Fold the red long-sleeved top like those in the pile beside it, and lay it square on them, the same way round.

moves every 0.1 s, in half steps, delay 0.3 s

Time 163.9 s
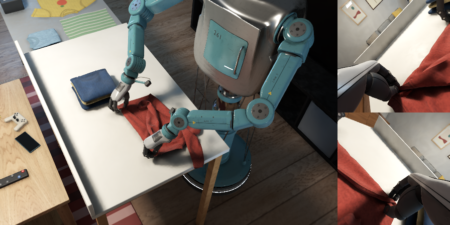C550 R455791497500600500424500435025t515527625i521566626m504567625e475720583 L494788436500600500593500536000t513452621i521445625m505443625e586720433

R500504500t500503500i500497500m500497500
Rt500506499i500496499m500498500
Rt501515495i499491497m500495498
R499504502t502524492i499485495m500492497
Rt503522492i499486495
R500502500t502518492i500488495m500494498
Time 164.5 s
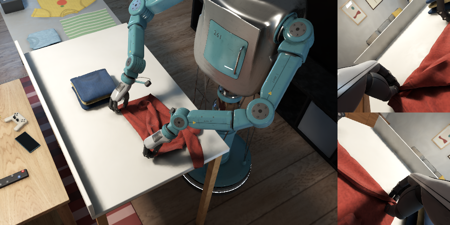C550 R455791497500600500424500435017t515531624i521562625m504564625e475720583 L494788436500600500593500536000t513452621i521445625m505443625e586720433

Rt502516494i500488496
R500502500t501512496i500490497m501497500
R500504500t501507498i499492498m501498501
Rt500504499i499494499
Rt500502500i500495499m500499500
Rt500500501i500497499
Ri500498499
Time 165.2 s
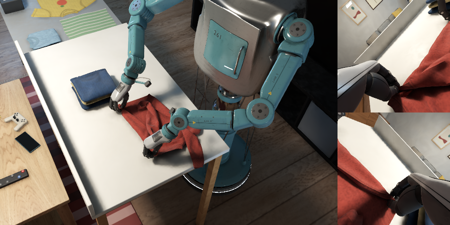C550 R455791497500600500424500435001t516542622i521557624m505558624e476720583 L494788436500600500593500536000t513452621i521445625m505443625e586720433

Rt500498501i500499500m500500501
Rt499495502i500502501m500502501
Rt499494502i500501501m500500501
Rt499496501i500499500m500498500
R501506502t500503499i500495498m500497499
R501504502t501512496i499490496m500495498
Rt502516494i499488495m500494497
Rt502519492i499486495m500493497
R500506500t504529485i499479490m500490495
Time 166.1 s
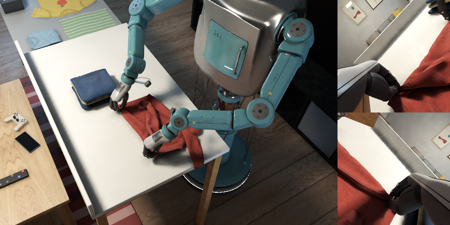C550 R455791497500600500424500435001t516541623i521556625m504557625e476720583 L494788436500600500593500536000t513452621i521445625m505443625e586720433

Rt505532482i498476488m500489494
R499504502t505533481i499476487m501489494
Ri500475487
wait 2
R501498502499502502500m500489494
R501490502497502503500
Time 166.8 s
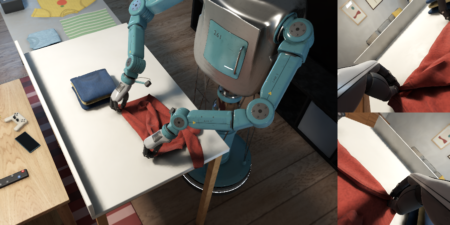C550 R455791497500600500424500435000t516542623i521556625m505555624e476720583 L494788436500600500593500536000t513452621i521445625m505443625e586720433

R503484503494502507500
R505482505494502509500
R507482504494502509500
R507482504491504510500
R509486506491504510500
R512490509493504511500
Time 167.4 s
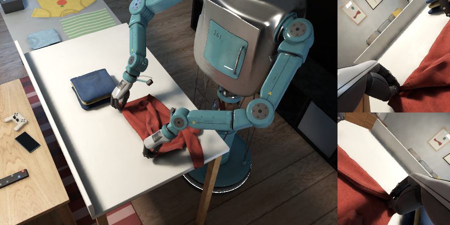C550 R455788498495600496423494436000t516542623i521556625m505555624e476720586 L494788436500600500593500536000t513452621i521445625m505443625e586720433

R514492510493504511500
R515494512491506512500
R517496513491506512500
R519498513493506511500
R519500513493504511500
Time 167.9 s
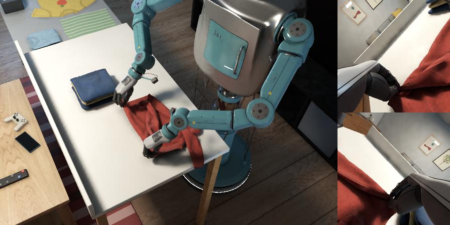C550 R458785500486598490422482440000t516542623i521556625m505555624e478722590 L494788435500600500593500536000t513452621i521445625m505443625e586720433

R518504511493504511500
R518512511494504509500
R518514509494504509500
R516516510495502509500
R512514509496502507500
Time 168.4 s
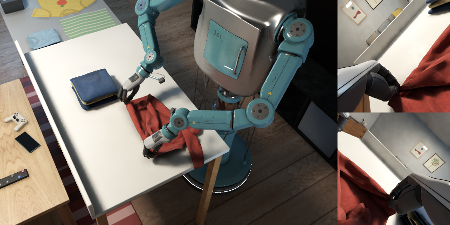C550 R462784503475595483422470445000t516542623i521557625m505555624e482725595 L494788435500600500593500536000t513452621i521445625m505443625e586720433

R507510504
hold
hold
hold
L500500500500496500500
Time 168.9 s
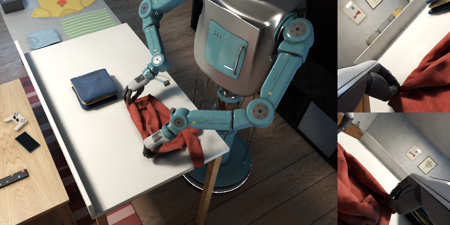C550 R465787505469593479423463448000t516543623i521557625m505555624e486729596 L494788436500600500593500536000t513452621i521445625m505443625e586720433

Rt503527486i499479490m500491496 L500500500500490500500
Rt501510496i499491496m500498499 L502500501500484500500
Rt500495501i501500500m500503501 L502500501499482502500
Rt500489502i502505500m500507501 L501502502500482500500
Rt500491502i501503501m500504501 L499502502500480500500
Rt500489501i501508500m500507500 L499502502500478500500
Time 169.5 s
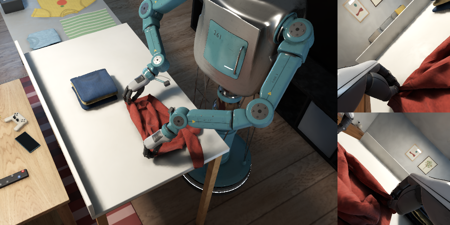C550 R465788505469593480423463448000t515542623i519557625m504555624e486729596 L494788435500600500591500542000t513452621i521445625m505444625e586721434

Rt500494500i500505500m500504500 L502502501500478500500
Rt500497500i500503500 L502502501498476499500
R502498501 L499500502498476499500
R501492502e494492500 L499500502500476500500
R503486503 L501502502500476500500
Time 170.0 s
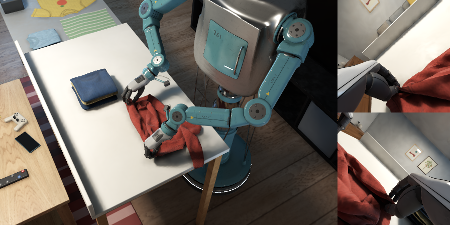C550 R465788505469593480423463448019t515530624i522563625m504564625e486729596 L494788436500600500581500558000t513452621i521445625m505444625e585723437

R504480501 L501502502500476500500
R505478503 L501502502500476500500
R507474504 L499500502500478500500
R511472507t500499500i500501500 L500502500500480500500
R512470507503494497500 L499500502500482500500
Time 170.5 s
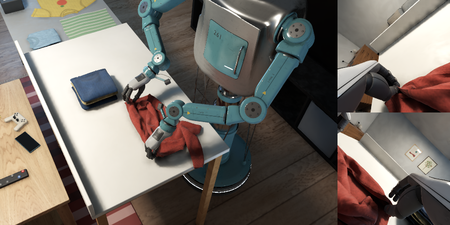C550 R466785505469593480423463448020t515529625i521564626m504564625e485727596 L494789436500600500567500575000t513452621i521445625m505444625e582725441

R515468506505486495500m500501500 L502500501498482499500
R515466504508480494500t500499500i500501500 L501500502498484499500
R520466503509476490500t500498500i500502500m500502500 L499502502500486500500
R526466503511474490500 L500502500
R531466500511472490500t500498500m500502500
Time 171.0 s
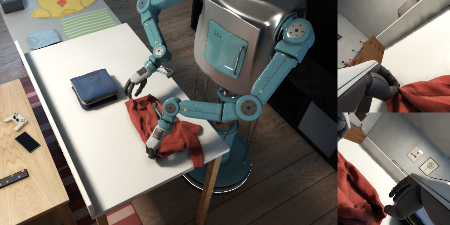C550 R469777507472594480425465444021t515529625i521565626m504565625e483723600 L494789437500600500552500586000t514452621i521445625m505444625e579726445

R533468499511474490500i500501500
R533468499511476490500t500499500i500501500m500502500e481466501
R535470499509476490500t500499500
R538472498508476492500i500501500
R538476498508478492500t500499500
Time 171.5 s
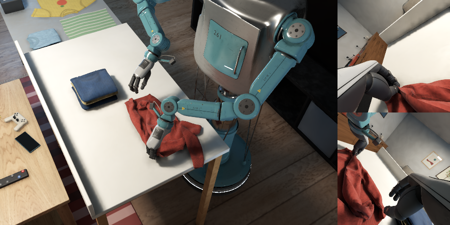C550 R476769507482597483436476427025t515526625i521567626m504567625e478715603 L494789437500600500546500589000t514452621i521445625m505444625e578727447

R536476497508482492500t500498500i500502500m500501500
R532478498508484494500
R528482497505486495500t500499500
R517490498503492497500
hold
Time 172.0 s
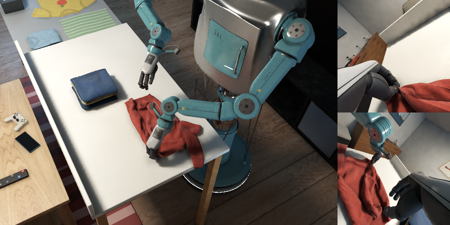C550 R487761507494599490453488412028t515525624i521568626m504569625e474709602 L494789437500600500546500589000t514452621i521445625m505444625e578726447

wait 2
Lt506476486i498521489m500512494
Lt504489495i499513495m499507497
Lt502507502i499500500m499499500
Lt501513504i499496501m499497500
Lt502515504i499495501m500496500
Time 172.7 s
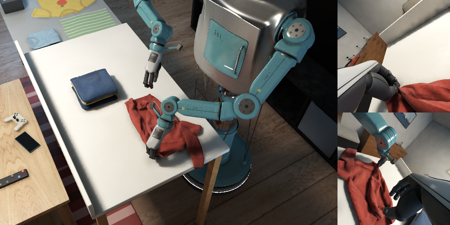C550 R491759507497600492459491409030t515524624i521570626m504569625e473708601 L494789437500600500546500589000t514452621i522445625m505444625e578726447

Lt502512502
Lt500504500i500498500m500499500
Lt500499500
Lt500501500i500498500m500498500
Lt500501500i500498500
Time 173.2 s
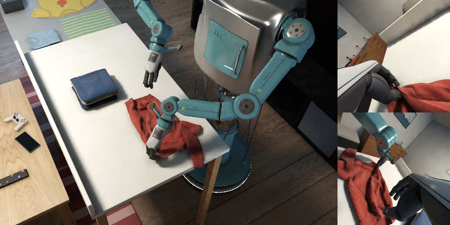C550 R491759507497600492459491409030t515524624i521570626m504569625e473708601 L494789437500600500546500589012t516468625i521440626m504440625e578726447

hold
hold
Lt500503500i500497500m500497500
hold
Li500498500
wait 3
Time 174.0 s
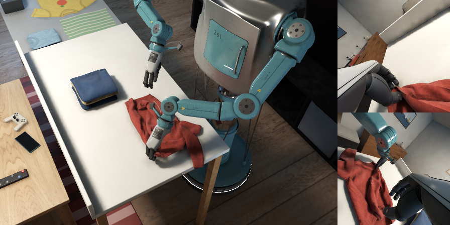C550 R491759507497600492459491409030t515524624i521570626m504569625e473708601 L494789437500600500546500589020t515471624i521436626m504436625e578726447

L500494500
L500486500e499492489
L501478498
L502474499
L502472499
L502472499
L501472498
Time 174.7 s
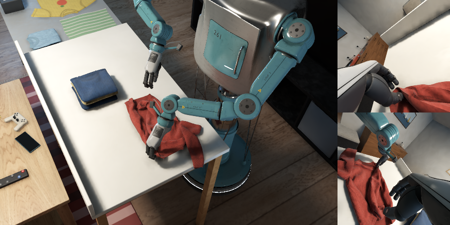C550 R491759507497600492459491409030t515524624i521570626m504569625e473708601 L494785437499600500546500589020t515471624i521436626m504435625e578725445

L501472498
L503472497500508500500
L508470494500518500500
L513470489500526500500
L521470483501528498500
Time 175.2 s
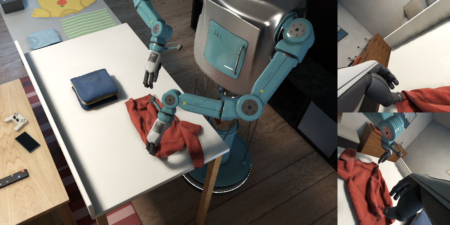C550 R491759507497600492459491409030t515524624i521570626m504569625e473708601 L495778436499600500547500588020t515471624i521436626m504435625e579724442

R504500493500498500500 L529470479501530498500
R511500482500494500500 L534468472500530500500e553476450
R518500472502490501500 L540468467500532500500
R523500467502488501500 L545470464502532501500
R524500463500486500500 L550472462502532501500
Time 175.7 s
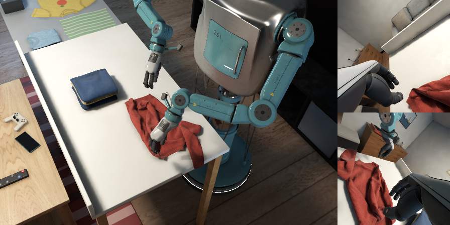C550 R491759507497600492459491409030t515524624i521570626m504569625e473708600 L499771433500600500565500576020t515471624i521436626m504435625e587721433

R525500459500486500500 L555472459500534500500
R530502456502486499500 L557476459500534500500
R531502454502484501500e496508445 L557478459500534500500
R531500453500482500500 L557482459501534498500
R532500451500482500500 L554488463501532498500
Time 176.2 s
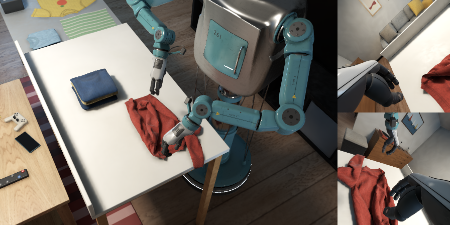C550 R498759497498600493471492405030t515524624i521570626m504569625e472712591 L514762422500600499586501551020t515471624i521436626m504435625e605713422

R532504449502482499500 L551492466502530501500
R533504447502482499500 L551494466502528501500
R535502445500482500500 L550494468500528500500
R535502445500480500500 L550496470500526500500
R535504445500480500500 L550496470501524498500t500501500i500499500m500499500
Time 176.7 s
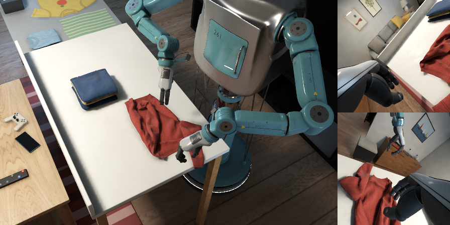C550 R506760483499600494487494401030t515524624i521570626m504569625e472715575 L528758413500600500597500523020t515471624i521436626m504435625e623705417

R535506445502482499500 L550496470501524498500
R535506445502484501500e513496437 L550496470500524500500
R535510445502484501500 L551498472500524500500
R533512447502484501500 L548498474500524500500
R532514449502486501500 L546498475500522500500e522484502
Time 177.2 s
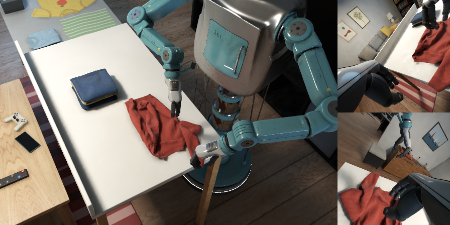C550 R516761469500600496504496400030t515524624i521570626m504569625e476716559 L541757404500600500600500500022t515471624i521435626m504435625e634699416

R530516450502486501500 L546498477500522500500
R529520452502486501500 L544498477500520500500
R528520456500486500500 L543498478500520500500
R525518459500488500500 L541500480500518500500
R522518463502490501500t500499500m500501500 L539498479500516500500t500501500i500499500m500499500
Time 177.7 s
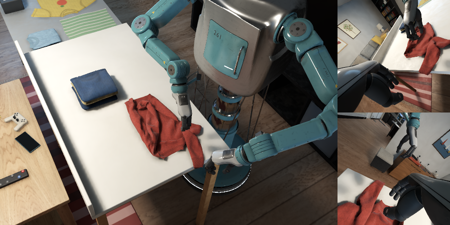C550 R525765455500600498518498402030t515524624i521570626m504569625e481716543 L554756398500600500598500480022t515472624i521435626m504435625e641695417

R522518464502490501500 L536500481501516498500
R521516466500490500500 L534500482501514498500
R518514470500490500500 L531500486500514500500
R514510479 L523500490500510500500
R506504491500498500500 L512500495
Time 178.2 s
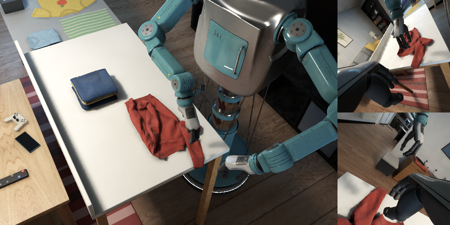C550 R532770445500600500528500404031t515524624i521570626m504570625e489716532 L565756392500600500594500465023t515472624i521434626m504434625e645694418

R501502498
hold
hold
R505508497500502500500
R508516494500504500500
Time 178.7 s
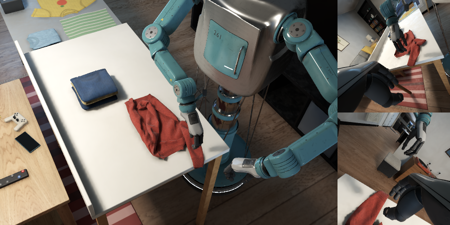C550 R534771441500600500532500405031t515524624i521570626m504570626e494716528 L569756391500600500591500459024t515472624i521434626m504434626e646694418

R510522492500506500500
R511526490500508500500
R510532492500508500500
R508534492500508500500e519508493
R508534492500508500500
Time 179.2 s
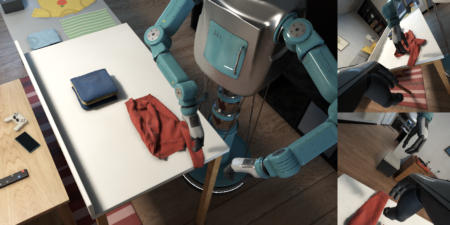C550 R535775440500600500529500404031t515524624i521570626m504570626e496717527 L569756391500600500591500459024t515472624i521434626m504434626e646694418

R504532493500506500500
R505532495500504500500
R503530497
R502528499
R501522498
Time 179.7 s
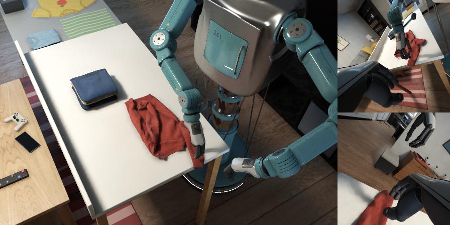C550 R537784438500600500522500403031t515524624i521570626m504570626e501720525 L569756391500600500591500459024t515472624i521434626m504434626e646694418

R500512500
R500504500
hold
hold
hold
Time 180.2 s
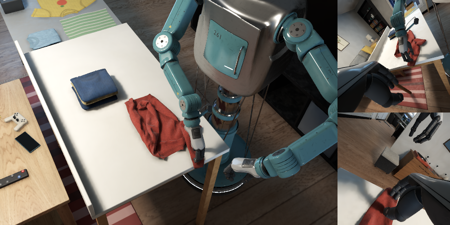C550 R538789437500600500522500402031t515524624i521570626m504570625e505722525 L569756391500600500591500459024t515472624i521434626m504434626e646694418

R500502500
R500506500
R500506500
R500506500
R500506500
R500506500
R500506500i500501500
Rt501501500i500499500
